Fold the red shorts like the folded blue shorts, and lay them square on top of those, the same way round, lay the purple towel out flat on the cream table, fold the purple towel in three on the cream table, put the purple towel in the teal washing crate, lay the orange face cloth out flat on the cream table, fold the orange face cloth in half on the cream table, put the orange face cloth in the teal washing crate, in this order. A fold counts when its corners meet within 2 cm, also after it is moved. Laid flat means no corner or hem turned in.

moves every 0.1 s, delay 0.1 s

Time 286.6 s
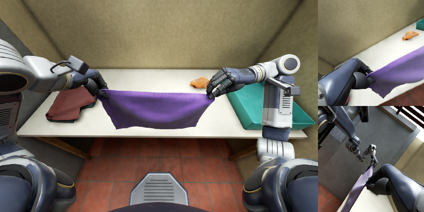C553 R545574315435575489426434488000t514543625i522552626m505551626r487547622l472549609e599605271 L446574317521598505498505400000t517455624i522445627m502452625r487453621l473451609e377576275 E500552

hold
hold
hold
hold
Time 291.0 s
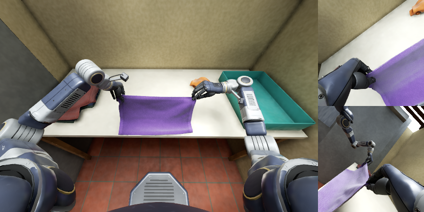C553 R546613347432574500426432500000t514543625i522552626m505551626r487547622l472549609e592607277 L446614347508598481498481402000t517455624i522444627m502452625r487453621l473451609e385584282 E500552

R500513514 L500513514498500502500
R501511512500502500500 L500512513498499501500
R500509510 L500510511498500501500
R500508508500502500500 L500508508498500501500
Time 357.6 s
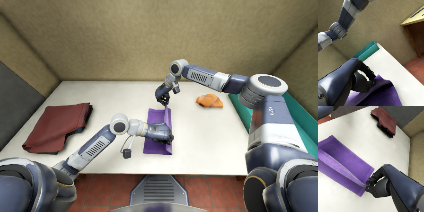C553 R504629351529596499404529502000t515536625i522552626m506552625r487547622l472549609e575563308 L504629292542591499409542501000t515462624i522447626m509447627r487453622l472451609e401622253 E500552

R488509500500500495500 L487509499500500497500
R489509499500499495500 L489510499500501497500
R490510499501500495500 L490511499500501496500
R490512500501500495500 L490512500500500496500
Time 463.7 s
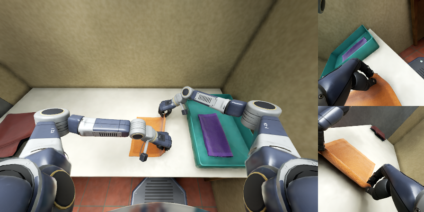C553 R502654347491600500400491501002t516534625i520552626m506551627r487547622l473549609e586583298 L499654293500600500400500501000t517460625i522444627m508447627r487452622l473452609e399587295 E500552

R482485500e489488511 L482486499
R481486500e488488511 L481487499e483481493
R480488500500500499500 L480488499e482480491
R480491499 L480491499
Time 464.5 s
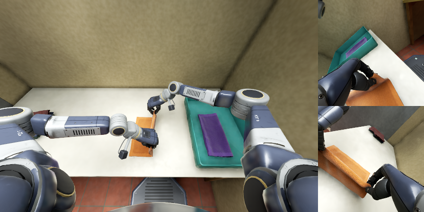C553 R485648348493600500400493501002t516534625i520552626m506551627r487547622l473549609e574578306 L482648294500600500400500501000t517460625i522444627m508447627r487452622l473452609e383574285 E500552

R479504500e479501507 L479505499
R480507499 L480507499
R482508499501500499500 L481508499e491495486
R485509500 L484509499
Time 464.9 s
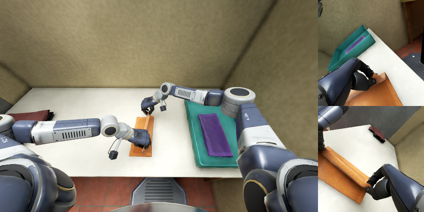C553 R475651348495600500400495501002t516534625i520552626m506551627r487547622l473549609e566578309 L472651294500600500400500501000t517460625i522444627m508447627r487452622l473452609e378572277 E500552

R488510500 L488510499
R490509500 L491510499
R492508499 L492509499
R495506499 L494507499
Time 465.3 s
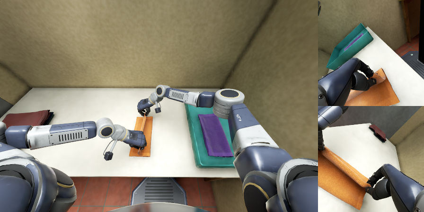C553 R471655349495600500400495501002t516534625i520552626m506551627r487547622l473549609e560581309 L468655294500600500400500501000t517460625i522444627m508447627r487452622l473452609e376573272 E500552

R498504500 L497504499
R499502500 L499502499
R500500499
hold
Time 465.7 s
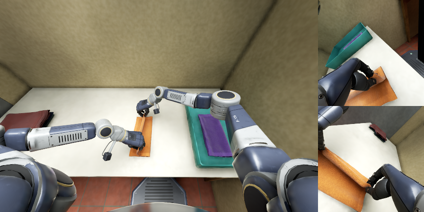C553 R470657349495600500400495501002t516534625i520552626m506551627r487547622l473549609e559583309 L467657295500600500400500501000t517460625i522444627m508447627r487452622l473452609e376574271 E500552

hold
R503498499 L503498499
R504496499 L504496499
R505495499 L505495499
R507493499 L506494498
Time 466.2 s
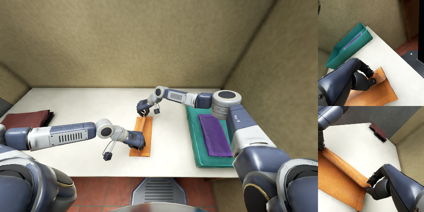C553 R470656349495600500400495501002t516534625i520552626m506551627r487547622l473549609e560582309 L468656295500600500400500501000t517460625i522444627m508447627r487452622l473452609e376574273 E500552

R509492499500500499500 L508493498
R510491499e507491501 L510492499
R512490499 L512490499
R514489499 L513490499
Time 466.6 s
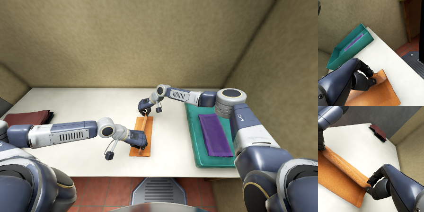C553 R474652349495600501400495501002t516534625i520552626m506551626r487547622l473549609e564578309 L471653295500600500400500501000t517460625i522444627m508447627r487452622l473452609e378573276 E500552

R514489499 L514490499
R515489499 L514489499e506495513
R516490499 L514489498
R516491498 L515489498
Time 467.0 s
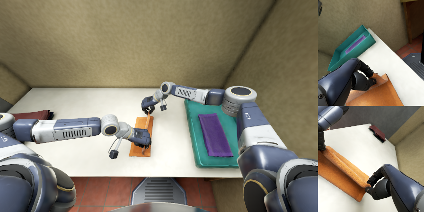C553 R480648348495600500400495501002t516534625i520552626m506551626r487547622l473549609e571576308 L477648294500600500400500501000t517460625i522444627m508447627r487452622l473452609e381571281 E500552

R515493498 L515491498
R515496499e510498497 L515493498
R514500499e509499497 L514497498
R513503499e507502497 L513500499
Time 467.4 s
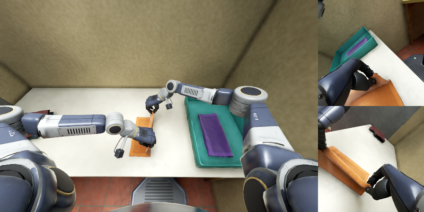C553 R487646348495600500400495501002t516534625i520552626m506551626r487547622l473549609e576575306 L483645294500600500400500501000t517460625i522444627m508447627r487452622l473452609e385572287 E500552

R513507499e507505496 L512505499
R512510499e505508496 L511508498
R510512499e504508496 L510510498
R509512499 L509511498
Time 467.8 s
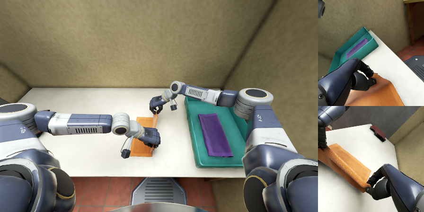C553 R492649348495600500400495501002t516534625i520552626m506551626r487547622l473549609e579578304 L488647294500600500400500501000t517460625i522444627m508447627r487452622l473452609e389576291 E500552

R507511499 L507510498
R506510499 L506509499
R504508499 L504508499
R503505499 L503506498
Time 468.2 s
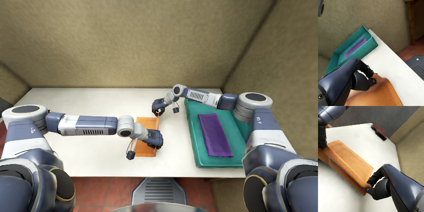C553 R495654348495600500400495501002t516534625i520552626m506551626r487547622l473549609e580581303 L491652294500600500400500501000t517460625i522444627m508447627r487452622l473452609e391580292 E500552

R501503499
L500500499
hold
hold
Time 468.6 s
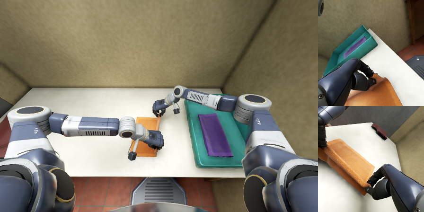C553 R496656348495600500400495501002t516534625i520552626m506551626r487547622l473549609e580581303 L492653294500600500400500501000t517460625i522444627m508447627r487452622l473452609e392580292 E500552

R499497499 L499498499
R498495499 L497496499
R496493500 L495495499
R494492500 L493495499
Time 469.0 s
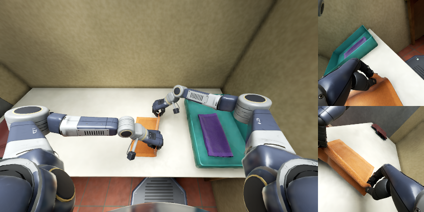C553 R494654348495600500400495501002t516534625i520552626m506551626r487547622l473549609e579580303 L490652294500600500400500501000t517460625i522444627m508447627r487452622l473452609e390579291 E500552

R492492499 L491495499
R490493499e492495505 L489496498
R488495500e490495505 L488498499e491491493
R487497500e489498505 L487500499e491490492
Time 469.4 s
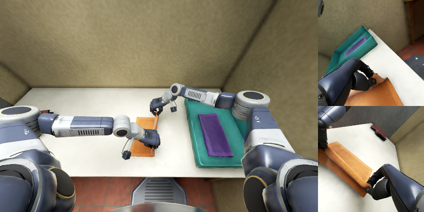C553 R490651348495600500400495501002t516534625i520552626m506551626r487547622l473549609e576578305 L486651294500600500400500501000t517460625i522444627m508447627r487452622l473452609e387576288 E500552

R486501499e488502504 L485504499
R485505499e486505504 L485507499
R485508500e484506504 L486508499
R486508500e485506503 L487509499
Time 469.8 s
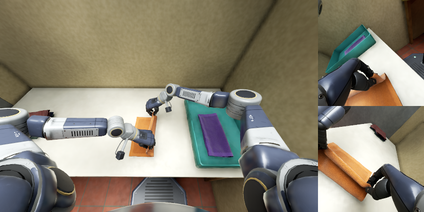C553 R483653348495600500400495501002t516534625i520552626m506551626r487547622l473549609e571580307 L479653294500600500400500501000t517460625i522444627m508447627r487452622l473452609e383574284 E500552

R488509499e486507502 L488510499
R488510499e487507501 L489511499
R489511500e486508501 L490511499
R489511500e485508501 L490511499
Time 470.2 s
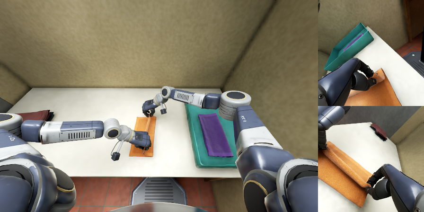C553 R477659349495600500400495501002t516534625i520552626m506551626r487547622l473549609e565583308 L473659295500600500400500501000t517460625i522444627m508447627r487452622l473452609e380574280 E500552

R489511499e486508500 L489511499
R489511499e485508500 L489511499
R489509499 L490509499
R491507499 L491508498
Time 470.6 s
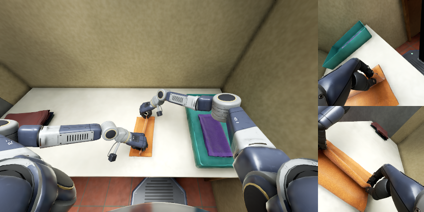C553 R472663349495600500400495501002t516534625i520552626m506551626r487547622l473549609e559586308 L469663295500600500400500501000t517460625i522444627m508447627r487452622l473452609e378576276 E500552

R493506499 L493507498
R494504499 L495505499
R496503499 L496503499
R497502499 L497502499
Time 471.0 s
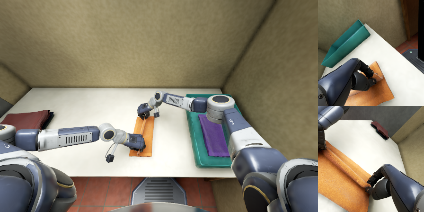C553 R469666349495600500400495501002t516534625i520552626m506551626r487547622l473549609e555588308 L466666295500600500400500501000t517460625i522444627m508447627r487452622l473452609e377578273 E500552

L499501499
hold
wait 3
L502498498
hold
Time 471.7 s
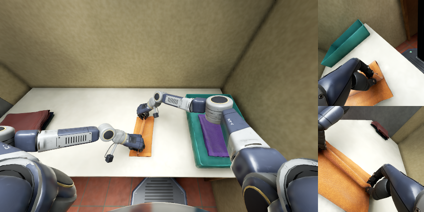C553 R469666349495600500400495501002t516534625i520552626m506551626r487547622l473549609e555588308 L466666295500600500400500501000t517460625i522444627m508447627r487452622l473452609e377578273 E500552

R502499499 L501499499
hold
R501499499
R500500499 L500500499
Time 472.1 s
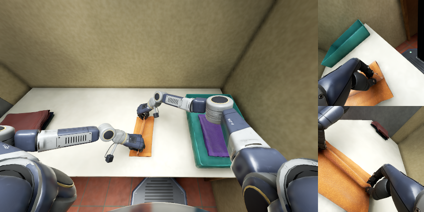C553 R469666349495600500400495501002t516534625i520552626m506551626r487547622l473549609e555588308 L466666295500600500400500501000t517460625i522444627m508447627r487452622l473452609e377578273 E500552

R497503499500500501500 L497504498
R494507499500500502500 L494508498500500502500
R493509499500500502500 L493509498
R494509499500500502500 L494508498500500502500
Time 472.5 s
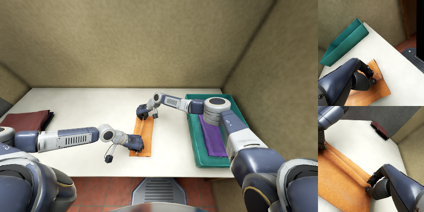C553 R467669349493600500400493501002t516534625i520552626m506551626r487547622l473549609e552591307 L463669295498600500400498501000t517460625i522444627m508447627r487452622l473452609e377578272 E500552

R496506499 L496505498
hold
L500501499
hold
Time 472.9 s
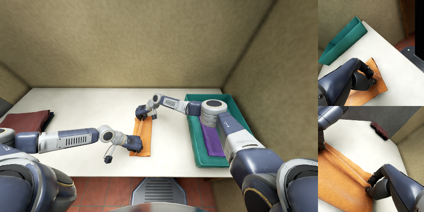C553 R465670349492600500400492501002t516534625i520552626m506551626r487547622l473549609e551592307 L462670295497600500400497501000t517460625i522444627m508447627r487452622l473452609e376579272 E500552

Rt504539480r500501500 Lt503461478i497523489m497514493r501501500l499499500
R500502499500500501500t502527489i500489495m498495496r499508501l498507501 L499500499500500501500t501474487i498513494m497505496r500493501l498494501
R498502499t500501498i501511500m498514499r499519501l497518502 L498500499500500502500t499503498i499493499m498487499r499482502l497480502e500494505
R498502499500500502500t499481500i500522500m499525499r500526501l500530500 L497500499500500502500t499525500i499480499m499478500r499474500l499473501
R497501499500500502500t499476500i499525499m500523499r500525500 L497499499500500502500t499529500m499475499r501479499l502474499
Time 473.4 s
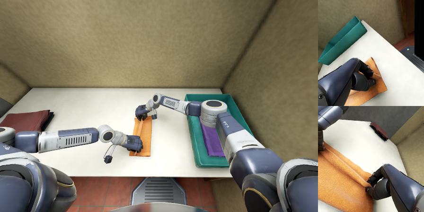C553 R464670349491600500400491501007t516536624i522557626m504558626r486559623l470561611e550593306 L461670295495600500400495501005t516461624i521441626m505441626r486440623l470439611e377577273 E500552

R498500498500500502500t499475500i499521499m500516499r501515499 L498499500501500502500i499478499m499481499r502490498
R499499498501500502500t500481499i500509500m500508500r501508499l501506499 L498499499501500502500t500509499i500484498m500485498r501492499
R499499498501500502500t500487499 L499499499500500502500t500501500
R499500499500500502500m500501500 L499499500500500502500i500494499
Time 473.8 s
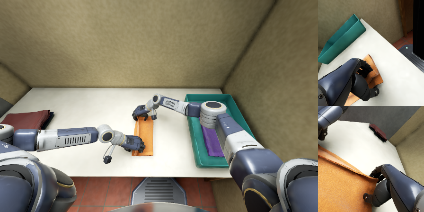C553 R463670349488599501401488501054t515511623i521580625m504579625r488579622l472581610e551594306 L460670294493600500400493501055t515487624i521416624m504417624r488423621l473419610e377575274 E500552

R498500499500500502500i500499500 L498499500500500502500i500498500
R498500498500500502500t500498501 L498499499500500502500i500501501m500501501
R498500498500500503500t499501501 L498499499500500502500i500503501m500503501
R498499498500500503500t500504501 L497499499500500503500i500505501m500504501
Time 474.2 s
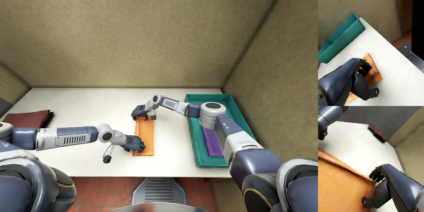C553 R462670349485599501401485501059t515505623i521579625m504579625r488580622l472582609e550595305 L459670295490600500401490501058t515486624i521413624m504414624r488420621l473419610e377574275 E500552

R498500498t499506501 L497499499i500505501m500504501
R497500498500500502500t500507501 L498499499500500502500i500505501m500504501
R497499498500500503500t500510500i500495500m500498500r500494500l500494500 L498499499500500502500i501504501m500504501
R497499498500499503500t501520498i500490499m500495499 L498499499500500502500i501504500
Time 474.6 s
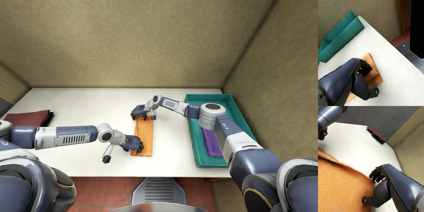C553 R460669349483598501402482502055t515509625i521579625m504579625r488580622l472582609e550596305 L457669294487599500401487501052t515486624i521419625m504419625r488420621l473419610e377573275 E500552

Rt502527495i500485497m500492498r500493500l500494500 Lm500502500
R500500498500500501500t501518497i500489498m500492499r500493499l500494500 L500500500i500502500
Rt501506499m500493500r500492500l500492500
Rt500496502i500499501r500492500l500492500
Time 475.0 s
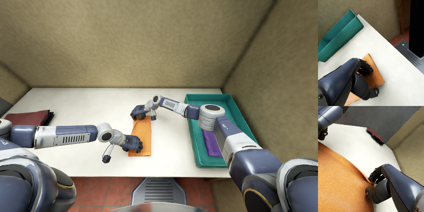C553 R460669349480598501402480501019t516534621i521564623m504570624r488569622l472572609e550597304 L456669295486599500401486501049t515486624i521422626m504422626r488420621l473419610e377572275 E500552

Rt499494502i500499501m500496501r500493500l500493500
Rt499495502i500500501r500495500l500495500
Rt499496501m500498501r500496500l500496500 Li499500500
Ri500499501m500498501r500497500l500497500 Lm500499500
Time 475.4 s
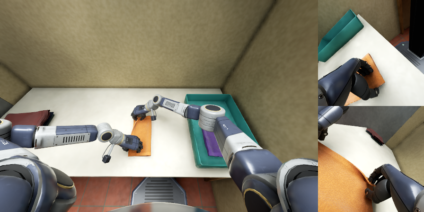C553 R460669349480598501402480501022t515528623i521564624m504566625r488563622l472565609e550597304 L456669295486599500401486501049t515486624i521422626m504422626r488420621l473419610e377572276 E500552

Rr500497500l500497500
Li500499500
Rt500496501i500507500m500506500r500509500l500509500
Rt500486501i500516500m500515500r500516500l500518500
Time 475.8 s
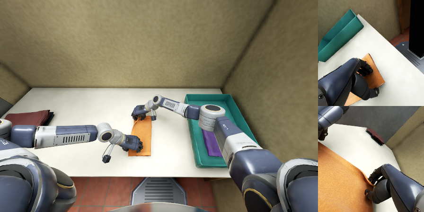C553 R460669349480598501402480501022t515527624i521563625m504565626r488560622l472562609e550597304 L456669295486599500401486501050t515486624i521422626m504421625r488420621l473419610e377572276 E500552

Rt500484501 Li500499499m500499499
Rt500484500r500511500l500512499
Rt500489499r500507500
Rt500492499 Lm500500501
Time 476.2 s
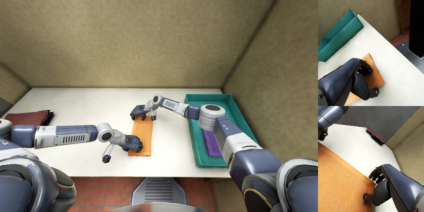C553 R460669349480598501402480501051t515513624i521579625m504579626r488577622l472580609e550597304 L456669295486599500401486501050t515486624i521421625m504421624r488420621l473419610e377572276 E500552

Lm500500501
Rt500497500
Rt500499501 Li500499501
R501498499500500499500t500501501m500499500r500497500l500496500 L500498499t500498500i500500501m500501500r500506500l500505500
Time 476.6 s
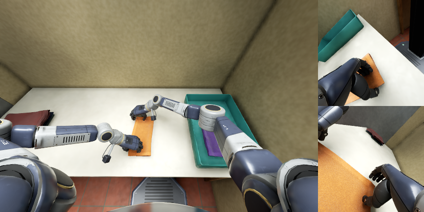C553 R460669349481598501402481501055t515509624i521579625m504579626r488580622l472582609e550597304 L456669295486599500401486501050t515486624i521421625m504421625r488420621l473419610e377572276 E500552

R500495499500501498500t501509500i500496500m500498499r500494500l500493500e498491505 L500495499500500498500t500492499i500503500m500502499
R499491499500502496500t500503500i500499500m500498500r500499500l500499500 L500491499500501494500t500498500i500501500m500501500r500504500
R499486499500502494500t500506500i500497500m500498500r500496500l500497500 L499487499500501492500i500501500r500497500l500497500
R499483498500502492500t500501500i500501500m500500501r500502500l500503500 L498485498500501491500
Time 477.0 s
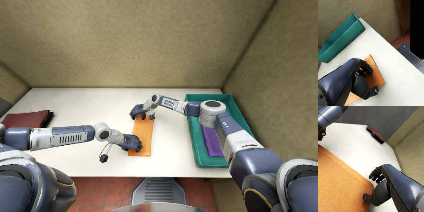C553 R459666349487599501401487503048t515515624i521577625m504577625r488577622l472578609e550591307 L456666295493600500400493502046t515482624i521422625m504422625r487425621l473423610e374572270 E500552

R499483499500503491500t500501500 L497484499500502490500r500497500
R499485500500503492500m500501500 L498485500500501491500t500501500e494508475
R500488500500502494500 L499489500500501493500e496505483
R501492500 L499493500500501496500
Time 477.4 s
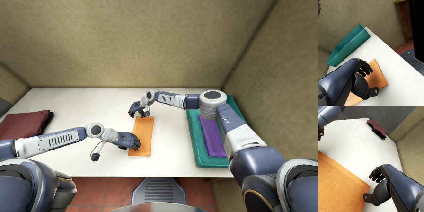C553 R459659349499600501400499507047t515516624i521578625m504578626r488578622l472580609e547581311 L455659295507600500400507504047t515484624i521422625m504422625r487422621l473420610e371575259 E500552

R501496499500500499500 L500497500
L501499500500500500500
hold
hold
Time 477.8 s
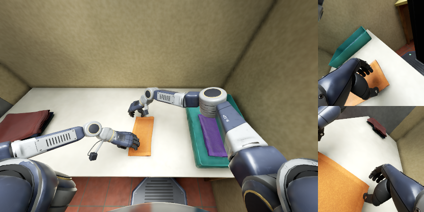C553 R459659349500600500400500507047t515516624i521578625m504578626r488578622l472580609e547580311 L455658295508600500400508504047t515484624i521422625m504422625r487422621l473420610e371575257 E500552

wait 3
R501501499 L501502499
R501504499500500499500 L501504499
R500507499 L501507499500500499500
R500509499500500498500 L501509498
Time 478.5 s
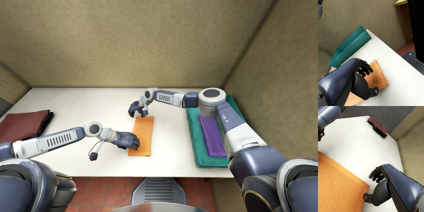C553 R459661349501600500400501507047t515516624i521578625m504578626r488578622l472580609e546581311 L455660295509600500400509504047t515484624i521422625m504422625r487422621l473420610e371577257 E500552

R500511498500501498500 L501511498500500499500
R500512498500501498500 L501513499500499499500
R501513499500501497500 L501514499500499499500
R501513499 L501514500501500499500
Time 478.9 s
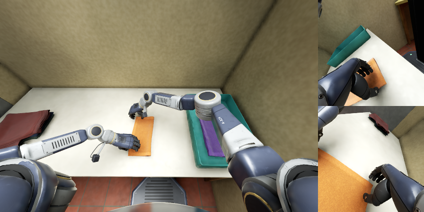C553 R459667349505600500401505509047t515516624i521578625m504578626r488578622l472580609e542584310 L455667295511599500401511503047t515484624i521422625m504422625r487422621l473420610e372582255 E500552

R500512499500500498500e489504497 L501512499500500499500
R500510499500500498500 L501510498500500499500
R500506499 L500507499e502504501
R501504498500501499500 L501504499
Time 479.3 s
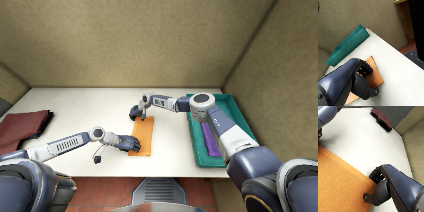C553 R459671349508600499401508509047t515516624i521578625m504578626r488578622l472580609e538586309 L455671295512599500401512504047t515484624i521422625m504422625r487422621l473420610e374586255 E500552

R501502498
hold
hold
R503501499t500505500i500495500m500495500r500495500l500494500 L502503500500500499500t500495500i500505500m500505500r500505500l500503500
R504501499500500499500 L503503500500500498500
